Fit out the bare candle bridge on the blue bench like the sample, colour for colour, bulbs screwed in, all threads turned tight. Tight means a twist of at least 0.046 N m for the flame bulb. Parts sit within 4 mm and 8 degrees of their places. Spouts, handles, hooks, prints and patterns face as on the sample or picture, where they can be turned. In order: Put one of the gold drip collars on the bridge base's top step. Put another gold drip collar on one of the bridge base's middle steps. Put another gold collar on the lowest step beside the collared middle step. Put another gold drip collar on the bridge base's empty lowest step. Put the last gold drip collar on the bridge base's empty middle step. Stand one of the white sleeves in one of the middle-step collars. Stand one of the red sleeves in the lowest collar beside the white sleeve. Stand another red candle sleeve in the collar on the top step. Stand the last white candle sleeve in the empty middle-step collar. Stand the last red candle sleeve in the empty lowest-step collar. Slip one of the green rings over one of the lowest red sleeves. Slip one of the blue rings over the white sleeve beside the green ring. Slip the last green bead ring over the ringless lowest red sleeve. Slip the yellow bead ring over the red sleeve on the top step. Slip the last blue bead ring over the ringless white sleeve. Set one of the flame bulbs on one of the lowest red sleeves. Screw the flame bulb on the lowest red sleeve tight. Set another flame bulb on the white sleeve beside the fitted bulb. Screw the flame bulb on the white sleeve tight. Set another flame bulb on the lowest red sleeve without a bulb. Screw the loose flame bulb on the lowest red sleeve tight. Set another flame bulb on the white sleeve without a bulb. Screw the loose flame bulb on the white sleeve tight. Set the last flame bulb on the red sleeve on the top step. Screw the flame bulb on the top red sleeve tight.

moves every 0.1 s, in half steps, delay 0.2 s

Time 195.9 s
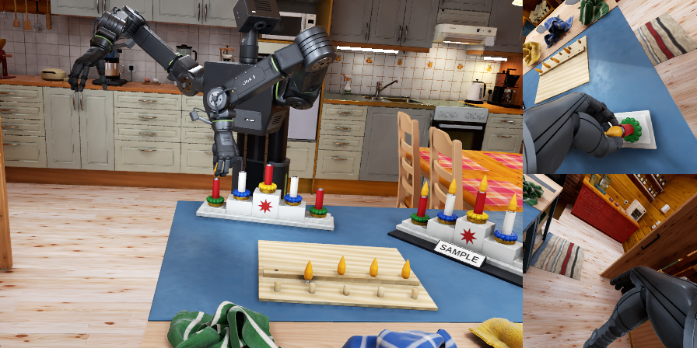C515 R378535586500600500457500410081t513490603i518589604m503590605r489590602l476588586e379486683 L473586565487593535468462587013t513475604i520449605m505449604r492466551l482466546e535498560

L493500501499660502500t501488496l500499498
L494500503499660502500e530528491
L493500505499660502500
L494500506499660502500t500488496r500499499
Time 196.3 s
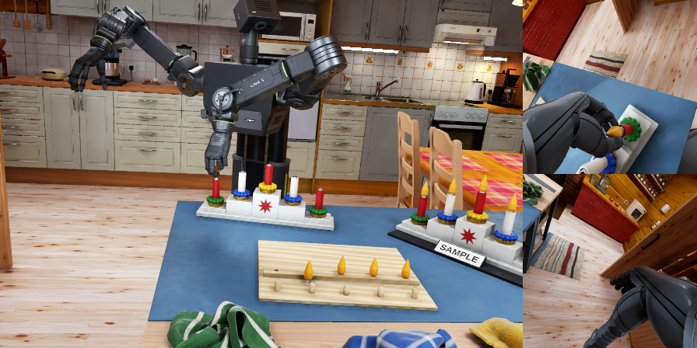C515 R378535586500600500457500410081t513490603i518589604m503590605r489590602l476588586e379486683 L472587565522592532552462576013t513474604i520448605m505449604r492465548l482465543e543504558

L495500509501660503500e508532490
L497500510501660503500e500538488
L499500511501660503500e493538487
L501500510501660503500e489540487
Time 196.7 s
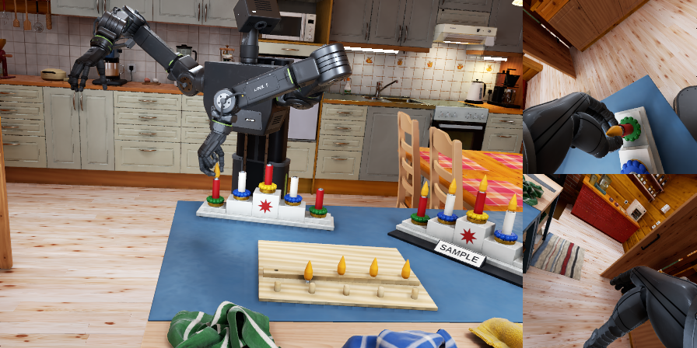C515 R378535586500600500457500410081t513490603i518589604m503590605r489590602l476588586e379486683 L472587565538592509590462521013t514474604i520448605m505449604r492465548l482465543e545507557

L503500511502660501500e484538487
L506500510502660501500e474530490
L508500511502660501500e470518493
L509502509502660501500t499489497i499506498r500499499e462510495
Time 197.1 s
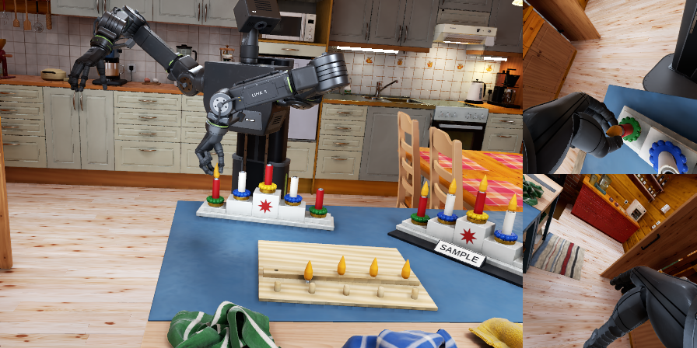C515 R378535586500600500457500410081t513490603i518589604m503590605r489590602l476588586e379486683 L472587566531592478575462446013t514474604i520448605m505449604r492465547l482465543e544513555

L511500506500660500500e459488500
L511500504501660498500e452462508
L512500502501660498500e448444515
L512500500501660498500e451440519
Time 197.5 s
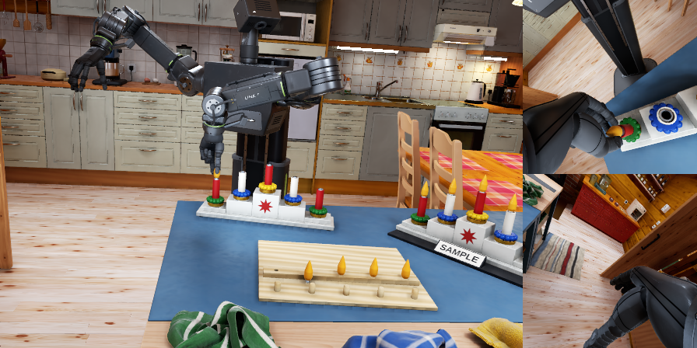C515 R378535586500600500457500410081t513490603i518589604m503590605r489590602l476588586e379486683 L472587566503593462509462408013t513474604i520448605m505449603r492464547l482465543e540515554

L513500498500658500500e463450518
L511500497500654500500e469450519
L509500496498636499500e477462517
L507500495499612497500e485476510
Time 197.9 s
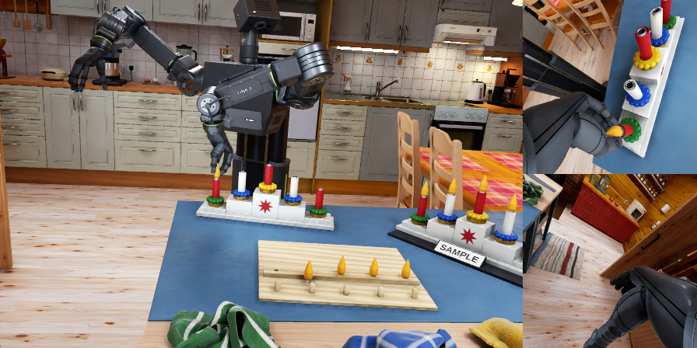C515 R378535586500600500457500410081t513490603i518589604m503590605r489590602l476588586e379486683 L472587566474593473436462433013t512474604i520448605m505449604r492464547l482465543e533506557

L506500497499574497500e493490505
hold
L504500500500516500500
hold
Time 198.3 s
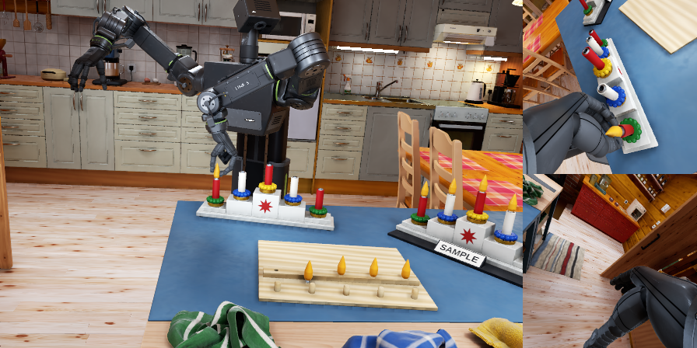C515 R378535586500600500457500410081t513490603i518589604m503590605r489590602l476588586e379486683 L473587566463593495408463488013t512474604i520449604m505449603r492464547l482465543e530502559

hold
Lt502488497i499504499m501502500
Lt501491497i499503499m500501500
L504500502499494502500t500497499i500501500
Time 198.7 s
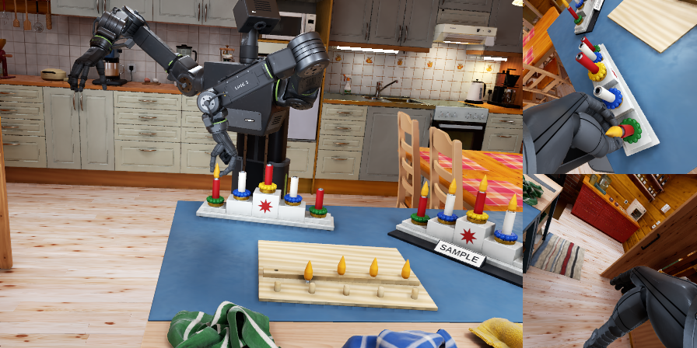C515 R378535586500600500457500410081t513490603i518589604m503590605r489590602l476588586e379486683 L473587566463593497407463492013t512475604i520449604m505449603r492464547l482465543e530501559

L504500502499486502500t499500500i500499500m500499500
L503500504499474502500t500501500m500498500
L502500505500462500500t500501500i500498500m500497500
L500498504500442500500t500502500i500497500m500497500e496500500
L499498506500420500500t500505499i500494500m500495500r500501501l500500501
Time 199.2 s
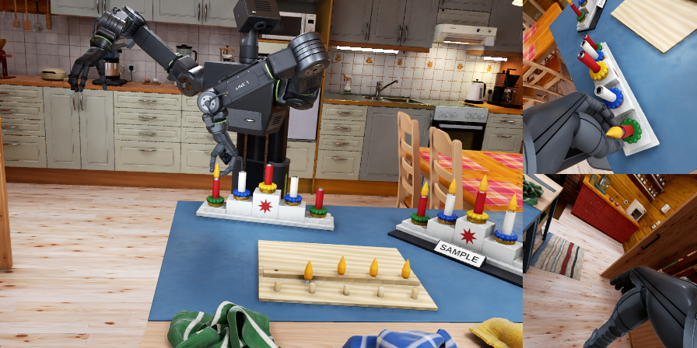C515 R378535586500600500457500410081t513490603i518589604m503590605r489590602l476588586e379486683 L473587566463593494408463485017t512477605i520448605m505448604r492464547l482465543e530502559

L497498505500390500500t501505500i500494501m500495501e497496501
L493500508500368500500t501503500m500495501r500502505l501502504e501492503
L493500505500354500500i500497500r500501504l501502505e507500499
L493500505500348500500r500500505e518508496
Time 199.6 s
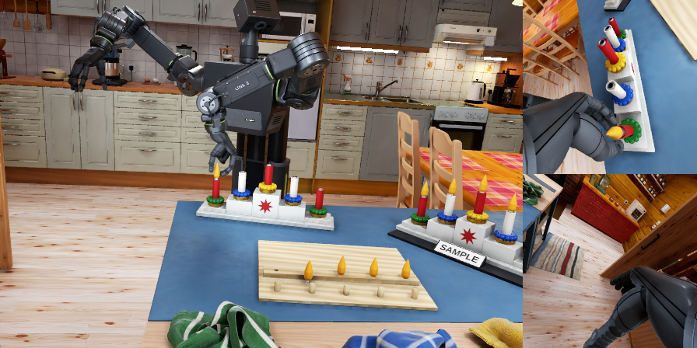C515 R378535586500600500457500410081t513490603i518589604m503590605r489590602l476588586e379486683 L473587567470593478424463447027t512481604i520442605m505443604r492465548l481465543e530501559

L492498502500344500500i500499500m501499501r500501504e530518491
L493498501502344501500r500501504l500500501
L492498498502342501500l500500501e538514493
L493498496501342503500l500500501e539512496
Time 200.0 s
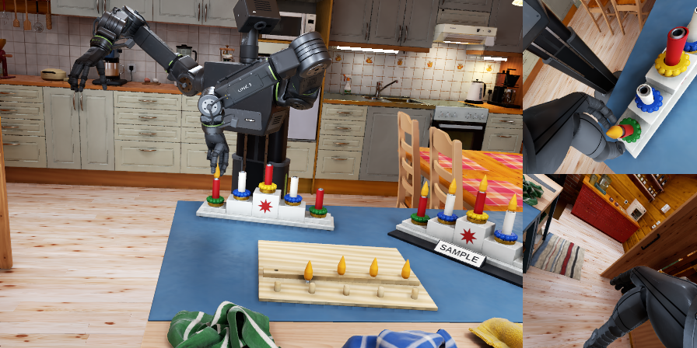C515 R378535586500600500457500410081t513490603i518589604m503590605r489590602l476588586e379486683 L472587566491593463477462410029t513482604i520440605m505441605r492466553l482467548e532502559

L493500496499342502500l500500501e539512496
L496500495500344500500l500500501e538508498
L497498494502344501500e538512498
L498498492501344503500e532510499
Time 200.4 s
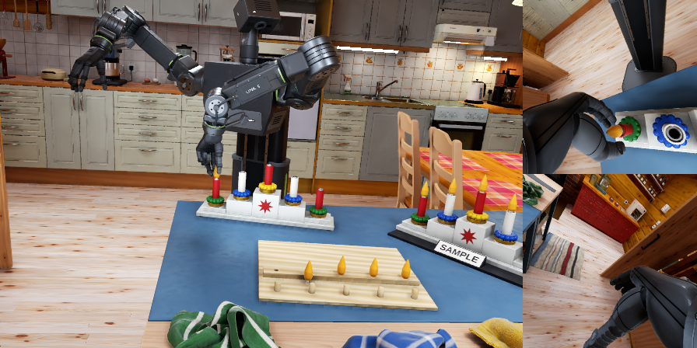C515 R378535586500600500457500410081t513490603i518589604m503590605r489590602l476588586e379486683 L472587566522592468552462423029t513482604i520440605m506440606r492467555l482467549e538503558

L500498491501342503500e530512498
L502498492499342502500e515502501
L505498491499342502500
L507498492499342502500e502498501
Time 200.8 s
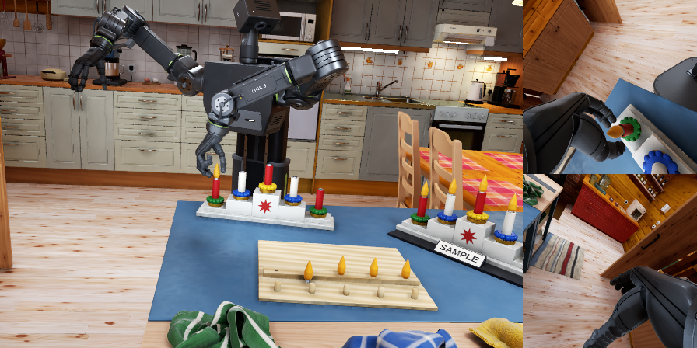C515 R378535586500600500457500410081t513490603i518589604m503590605r489590602l476588586e379486683 L472587565538592495591462487029t513482604i520440605m506440606r492466556l482467550e543505558

L508500493499342502500
L509500496499342502500
L511500497499342502500
L512498500497342501500e467486502
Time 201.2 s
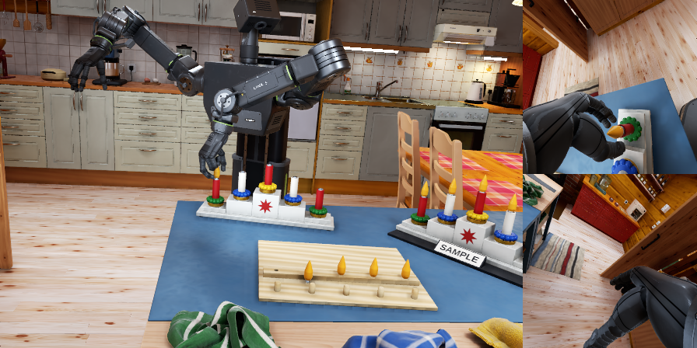C515 R378535586500600500457500410081t513490603i518589604m503590605r489590602l476588586e379486683 L472587565529592525571462560029t513482604i520440605m506440606r492466556l482467550e544504558

L512498502498342499500e455476507
L511498504498342499500e450474509
L511498506498342499500e453480506
L510500508498346499500e450476512
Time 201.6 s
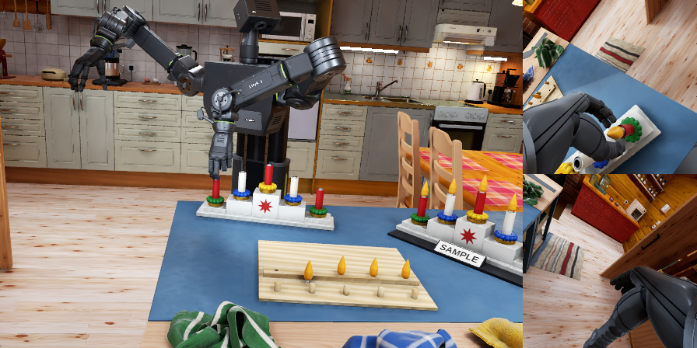C515 R378535586500600500457500410081t513490603i518589604m503590605r489590602l476588586e379486683 L473587565497592538492462592029t513482604i520440605m506440606r492466556l482467550e538502559

L510498508498362499500e453470515
L507498508498386499500e460474515
L504498505498422499500e475484509
hold
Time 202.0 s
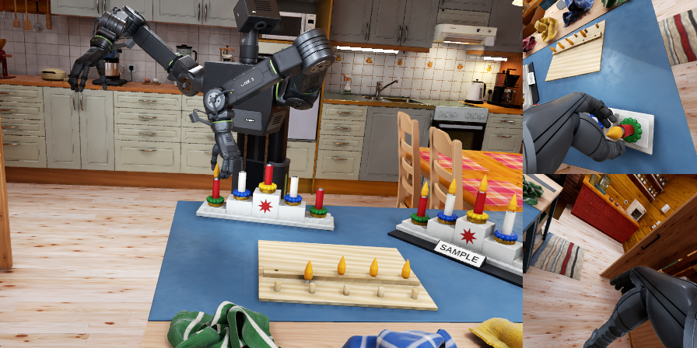C515 R378535586500600500457500410081t513490603i518589604m503590605r489590602l476588586e379486683 L473587566471593524429462559029t513482604i520440605m506440606r492466556l482467550e531497561

hold
hold
hold
hold
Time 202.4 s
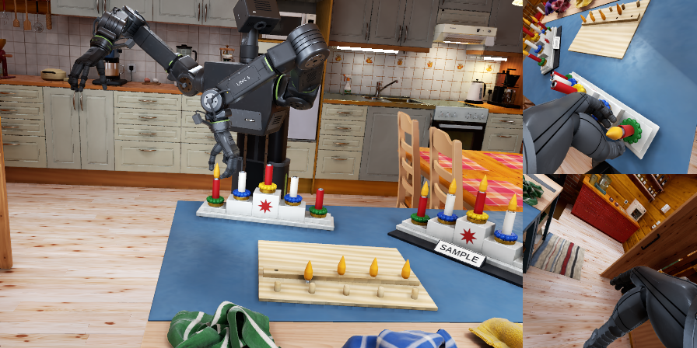C515 R378535586500600500457500410081t513490603i518589604m503590605r489590602l476588586e379486683 L473587566466593515416463539029t513482604i520440605m506440606r492466556l482467550e529497561

L502500501500506500500t500497500i500503500m500504500
L502500501500512500500t500492500i500508500m500509500
L502500501500516500500t500492500m500507500
L502500501500520500500t500494499i500503500m499503499r500500499
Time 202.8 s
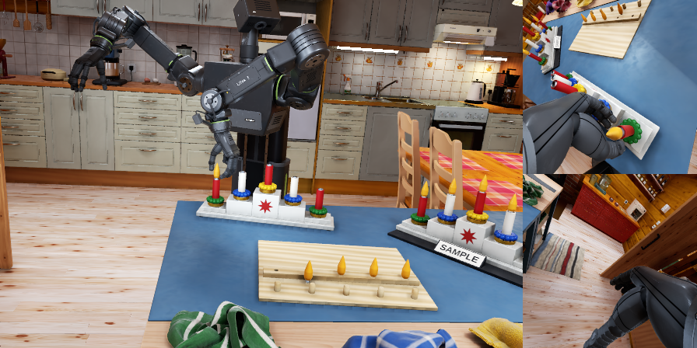C515 R378535586500600500457500410081t513490603i518589604m503590605r489590602l476588586e379486683 L473587566467593516417463541024t513479604i520443605m506443606r492466556l482467550e530497561

L502498501500522500500t501489497i499504499m499504498r500500498l500500498
L503498499500526500500t501483494i499506497m499506496r500500497l501500498
L503500499502544501500m500506497
L502500496502566501500t501483494i499507497m500507497r500500498l501500498e517500498
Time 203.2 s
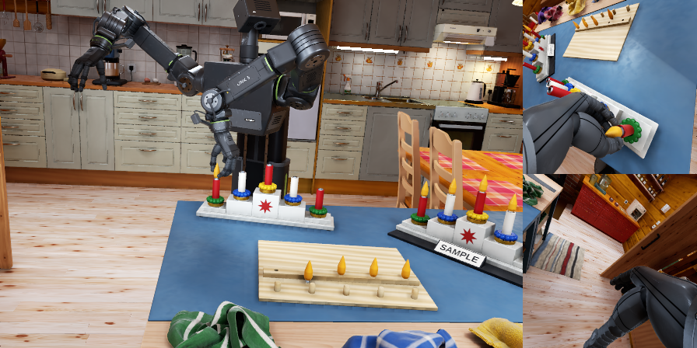C515 R378535586500600500457500410081t513490603i518589604m503590605r489590602l476588586e379486683 L473587566469593519421463549015t513475604i519447605m505448605r492466554l482467549e530497561

L501498494501600503500i499506499r500500498
L498498495499630502500r500500498l500500498
L497498494499650502500r500500498l500500498
L494500494500658500500r500500498e549532486
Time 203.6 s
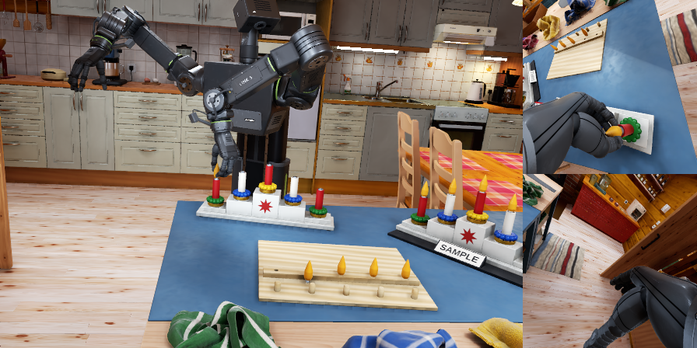C515 R378535587500600500457500410081t513490603i518589604m503590605r489590602l476588586e379486683 L473587566480593532451462579013t513474604i519448605m505448604r492467551l483467546e533497561

L493500496500662500500
L492498498499662502500r500499498l500499498
L493500501499664502500
L492498502499664502500e532526492
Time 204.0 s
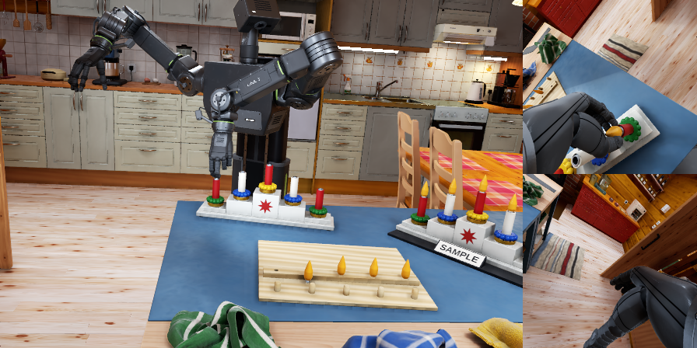C515 R378535586500600500457500410081t513490603i518589604m503590605r489590602l476588586e379486683 L472587565508592538517461591013t514474604i519448605m505448604r492467550l482467545e539501559

L493500505499664502500
L494500506501662503500t500483494r499499499l500499499
L495500509501662503500e506534489
L497498510501662503500e500536488
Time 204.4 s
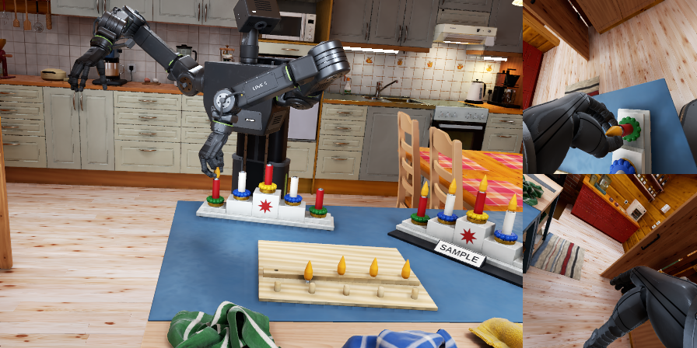C515 R378535586500600500457500410081t513490603i518589604m503590605r489590602l476588586e379486683 L472587565534592519580461545013t514474604i519448605m505449604r492466548l482466543e544505558

L499500511501664503500e493538487
L501498510501664503500e489540487
L503498511502664501500r500499499e477538488
L506500510502664501500e474526490
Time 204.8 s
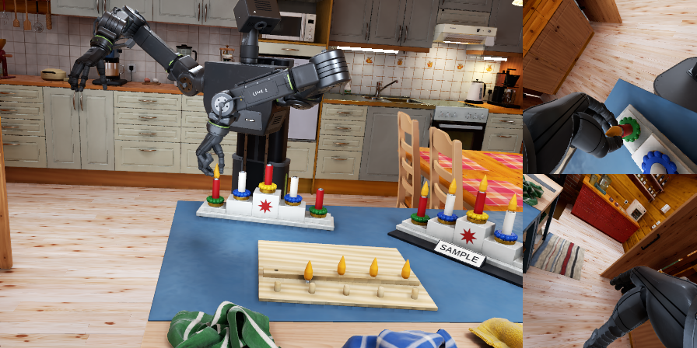C515 R378535586500600500457500410081t513490603i518589604m503590605r489590602l476588586e379486683 L472587566536592487587462468013t514474604i519448605m505448604r491465547l482465543e545510556

L509500509502664501500e470518493
L510500508502664501500e463506496
L511500506500664500500e455482503
L511500504501664498500e451458510
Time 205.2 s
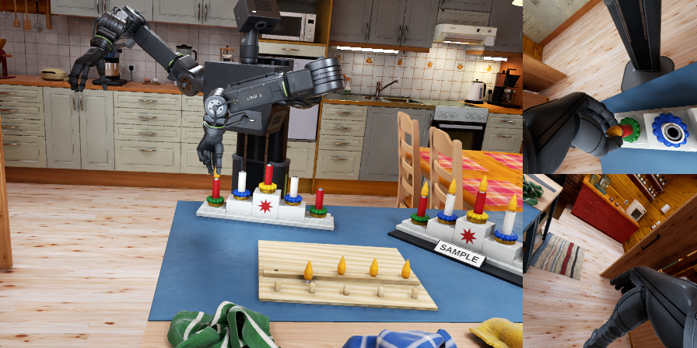C515 R378535586500600500457500410081t513490603i518589604m503590605r489590602l476588586e379486683 L472587566513593464531462413013t514474604i519448605m505448604r491464547l482465542e541515554

L511498501501662498500e450444516
L512498500501658498500e455438521
L510498499500640500500e465450518
L508498498500614500500t499484494e480468512
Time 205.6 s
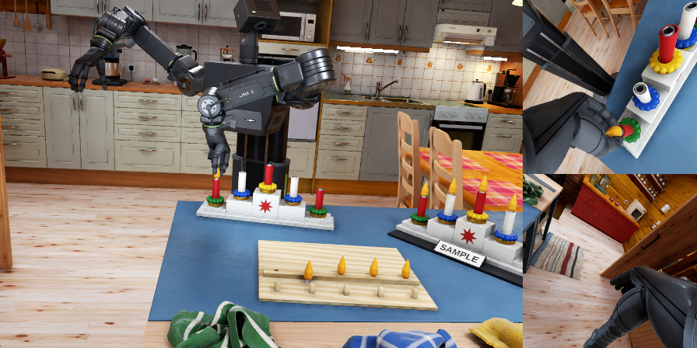C515 R378536586500600500457500410081t513490603i518589604m503590605r489590602l476588586e379486683 L472587566481593468453462420013t514474604i519448605m505448604r491464547l482465542e535511555

L507498499498574499500
hold
hold
L504498502500506500500
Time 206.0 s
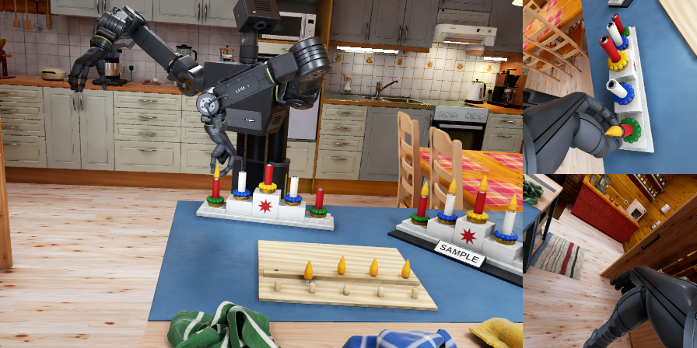C515 R378536586500600500457500410081t513490603i518589604m503590605r489590602l476588586e379486683 L473587566466593484416463460013t513474604i519448605m505448604r491464547l482465542e531504558

hold
hold
hold
L503498504499492502500t500488496i500504498m500505498
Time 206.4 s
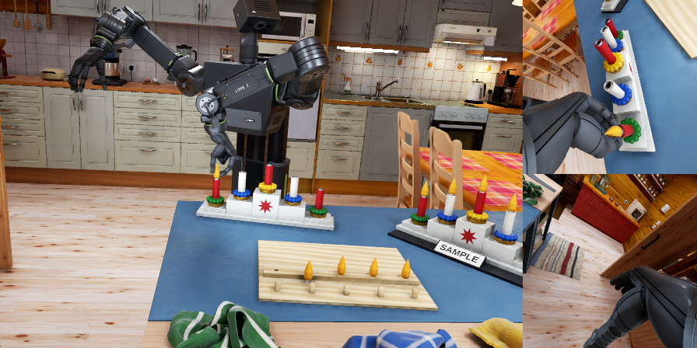C515 R378535586500600500457500410081t513490603i518589604m503590605r489590602l476588586e379486683 L473587566466593485415463463013t513474604i519448605m505448605r491464547l482465542e531504558

L503498504499486502500t500496499i500502499m500502499
L502498505499474502500t500501500i500499500m500499500
L502498505500462500500t500501500i500498500m500498500
L499500506500442500500t500501499i499497500m500497500e500498500
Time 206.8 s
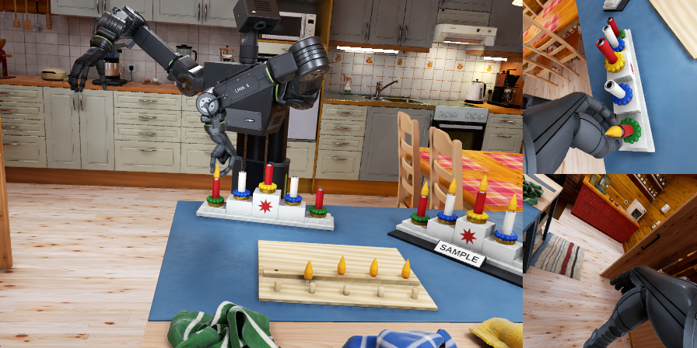C515 R378535586500600500457500410081t513490603i518589604m503590605r489590602l476588586e379486683 L473587566467593484416463460014t513475604i520448605m505449604r491464547l482465542e531504558

L497500505500418500500t500502500i500497500m500497500
L495500504500390500500t500505500i500494501m500494501r500501501l500501501e504494502
L494498503500366500500r500502503
L492498502500352500500i500496500m500495500r500501505l500501503
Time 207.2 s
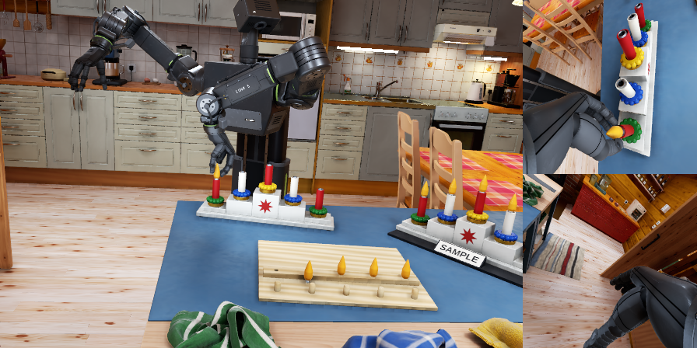C515 R378535586500600500457500410081t513490603i518589604m503590605r489590602l476588586e379486683 L472587567476593472439463430021t512478604i519444605m505445605r492464547l482465543e531504558

L490498501500344500500r500501504l501502504
L491498500500342500500m500499500l501501505e531506497
L492500498500340500500r500499503e536506497
L494500494500340500500i501499500r500499503l500500503e540508497
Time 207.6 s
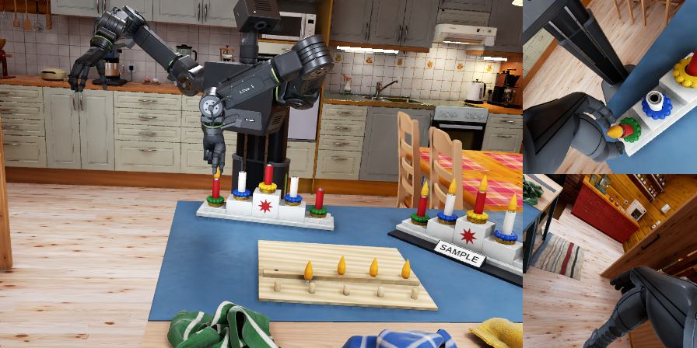C515 R378535586500600500457500410081t513490603i518589604m503590605r489590602l476588586e379486683 L472587566504593462508462408029t512482604i519440605m505440605r492466552l482467547e534503558

L495500493501340503500e539506499
L497498494501340503500e539510499
L499498493501340503500r500501501e537512500
L499498493501340503500e530514498
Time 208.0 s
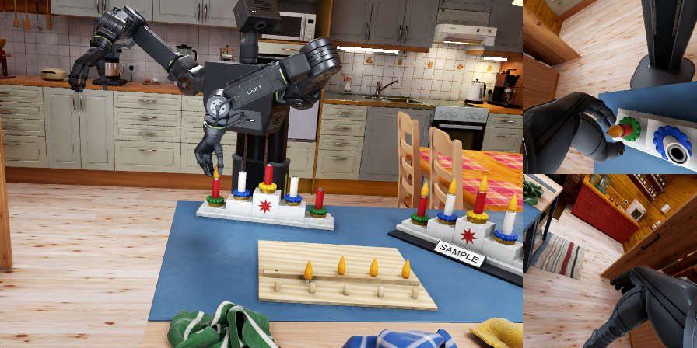C515 R378535586500600500457500410081t513490603i518589604m503590605r489590602l476588586e379486683 L472587566529592475569462438030t512482604i520440605m505440605r492465554l482467550e538504558

L502498492501338503500
L505498491499338502500
L507498492499338502500e501494503
L507498495499338502500e496504498
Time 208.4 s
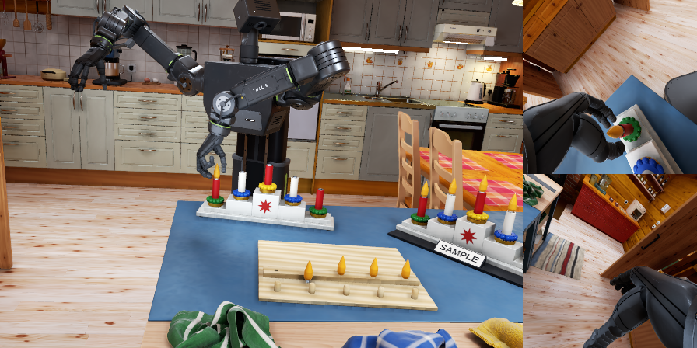C515 R378535586500600500457500410081t513490603i518589604m503590605r489590602l476588586e379486683 L472587565538592505592462512030t512482604i520439605m505440605r492466555l482467550e543505558

L507498495499338502500e490502497
L511500497499338502500e478498499
L513500498497340501500e468490501
L512498500498340499500e459480505
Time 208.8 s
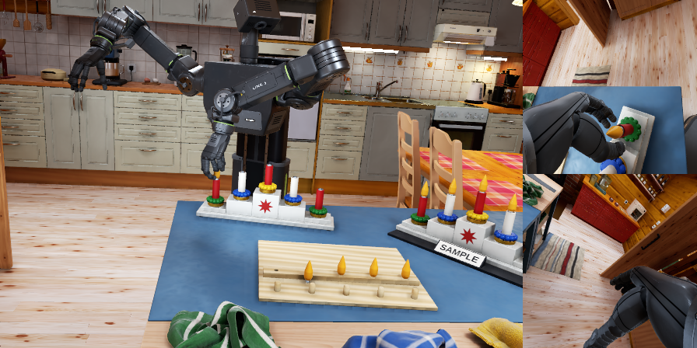C515 R378535586500600500457500410081t513490603i518589604m503590605r489590602l476588586e379486683 L472587565517592534542462582030t512482604i520439605m505440605r492466555l482467550e543504558

L511498504498340499500e453478506
L511498506498338499500e453482506
L511500508498342499500e447470514
L510500508498360499500e453470515
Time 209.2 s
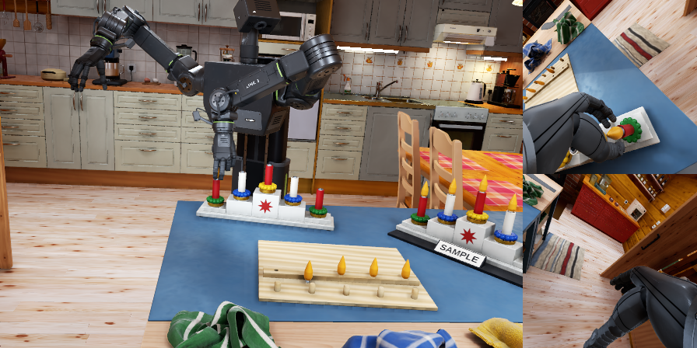C515 R378535586500600500457500410081t513490603i518589604m503590605r489590602l476588586e379486683 L473587565489592537474462589030t512482604i520439605m505440605r492466555l482467550e538502558

L507498508498384499500e456468517
L504498505500424500500e470478513
L503498504500458500500
hold
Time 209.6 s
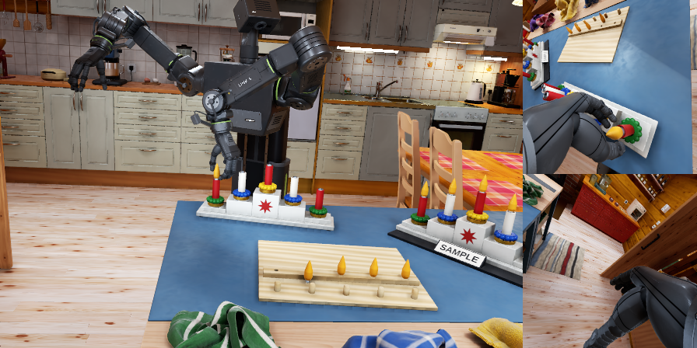C515 R378535586500600500457500410081t513490603i518589604m503590605r489590602l476588586e379486683 L473587566467593518419463546030t512482604i520439605m505440605r492466555l482467550e530497561

hold
hold
hold
L502498501500506500500t500498500i500502500m500503500
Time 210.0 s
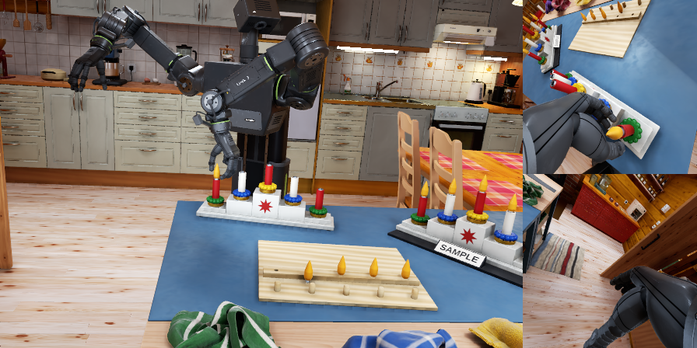C515 R378535586500600500457500410081t513490603i518589604m503590605r489590602l476588586e379486683 L473587566466593516416463539030t512482604i520439605m505440605r492466555l482467550e529496562

L502498501500512500500t500492500i500507500m500508500
L503498499500516500500t500489500i500511500m500511500
L503500499500518500500t500490500i500511500m500505500
L503500499500520500500t500502500i500505500m500505500
L503500499500526500500t501497499i499500500m500502499
